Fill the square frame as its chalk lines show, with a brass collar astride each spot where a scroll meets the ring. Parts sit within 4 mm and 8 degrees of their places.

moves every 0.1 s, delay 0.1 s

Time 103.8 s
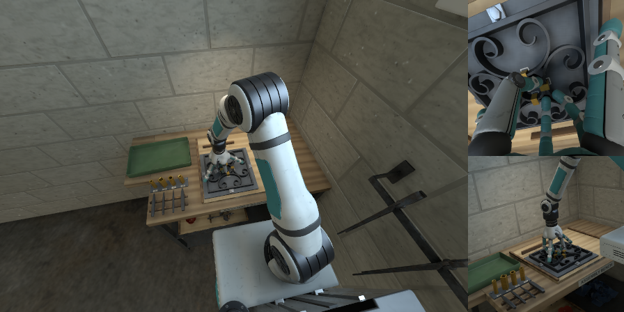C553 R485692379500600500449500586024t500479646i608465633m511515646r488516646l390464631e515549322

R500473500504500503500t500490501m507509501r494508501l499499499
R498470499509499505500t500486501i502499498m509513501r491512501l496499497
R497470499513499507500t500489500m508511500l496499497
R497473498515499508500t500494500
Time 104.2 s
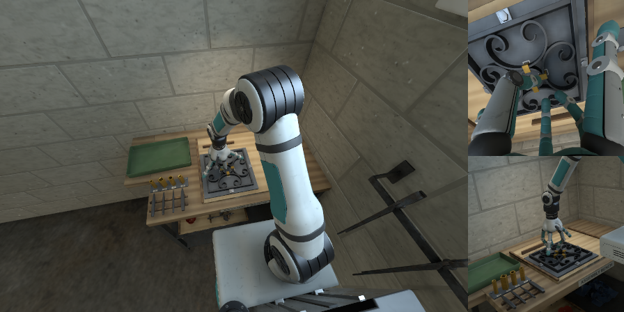C553 R484680379495599510449489585044t500469647i607465634m517524647r483524646l388464630e520540312

R498477497516499509500r498503500
R498480496516499509500m501501500
R499481495516499509500
R500482493515499509500
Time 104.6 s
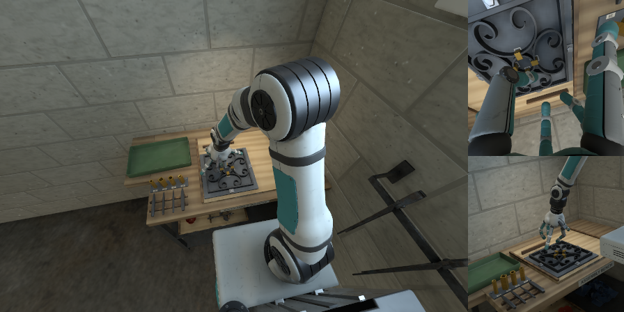C553 R482671379482593532451463579054t500465647i607465635m520528646r480528647l387464629e525533301

R501483492515499508500
R502485492513499507500
R502488493510499506500
R502493496506500504500
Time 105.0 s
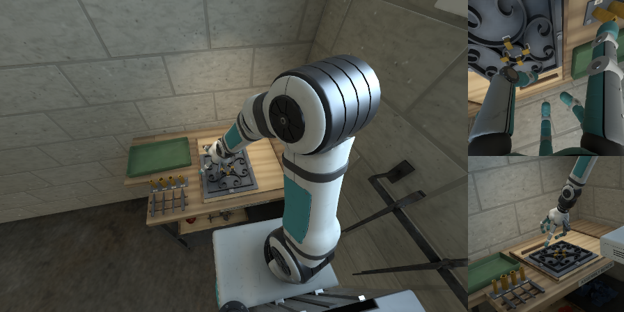C553 R481665377473583548454445570054t500465647i607465635m520528646r479528647l387464629e529531294

hold
hold
hold
R501499499
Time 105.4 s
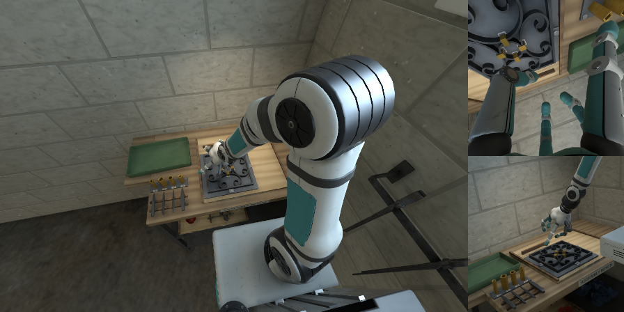C553 R481663376470580553456440567054t500465647i607465635m520528646r479528647l387464629e530530292

hold
hold
hold
hold
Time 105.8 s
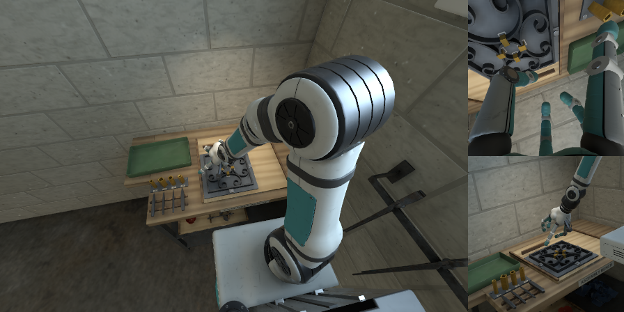C553 R481663376470580552456440567054t500465647i607465635m520528646r479528647l387464629e530530292

hold
hold
hold
hold
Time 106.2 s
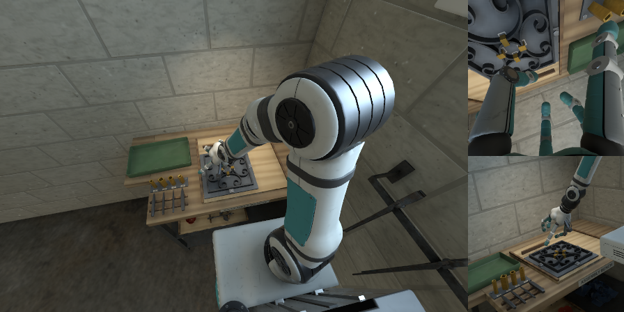C553 R481663376470580552456440567054t500465647i607465635m520528646r479528647l387464629e530530292

hold
hold
hold
hold
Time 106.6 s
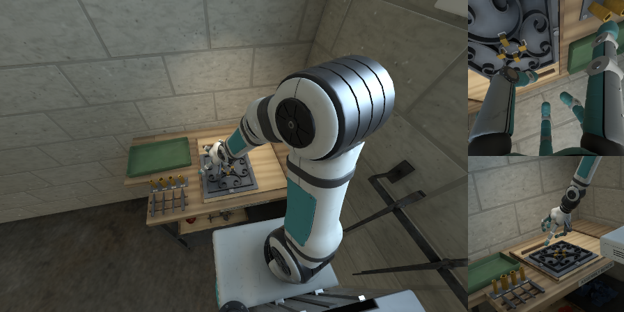C553 R481663376470580552456440567054t500465647i607465635m520528646r479528647l387464629e530530292

done
